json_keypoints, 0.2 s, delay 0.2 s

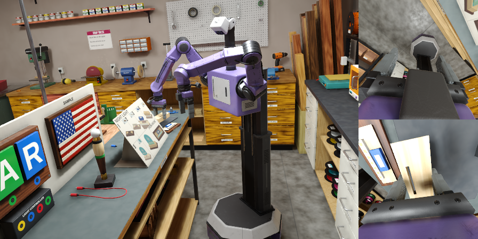R 408 -369 66, 0 0 -100, 60 -80 0, 58. L 453 191 239, 0 0 -100, 0 -100 0, 94. Base. Camera 1063 1565 718, -36 -88 -32, -91 41 -10
{"right": {"points": [407.8, -369.0, 186.0, 384.8, -337.9, 65.9, 431.2, -400.0, 66.0]}, "left": {"points": [453.1, 190.4, 359.5, 453.1, 133.6, 239.4, 453.0, 247.6, 239.5]}, "base": [0.0, 0.0, 0.000]}

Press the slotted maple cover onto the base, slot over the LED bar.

{"right": {"points": [369.4, -280.6, 190.3, 349.2, -253.6, 70.3, 390.0, -307.4, 70.3]}, "left": {"points": [452.9, 191.2, 359.4, 452.9, 134.2, 239.4, 452.8, 248.2, 239.4]}}
